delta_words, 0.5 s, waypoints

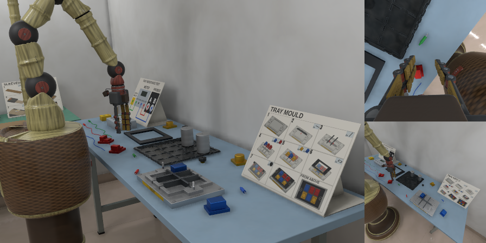R -316 434 1806, 0 100 -1, -48 -1 -88, 49. Base. Camera 1376, -2 23 97, 100 7 0

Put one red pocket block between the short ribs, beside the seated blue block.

R left 58 down 36 away 76 tipaway 1 ccw 5 tipleft 1 B500500500
